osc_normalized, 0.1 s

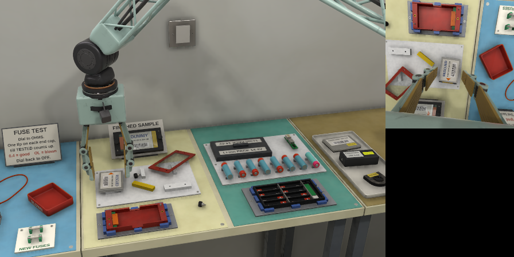R 189 -935 49, 0 0 -100, 64 -77 0, 85. Base. Camera 994 -158 768, -75 -47 -48, -53 85 -1

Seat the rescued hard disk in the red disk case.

[-0.002, 0.009, -0.026, 0.000, 0.000, 0.000, 0.04, 0.000, 0.000, 0.000]
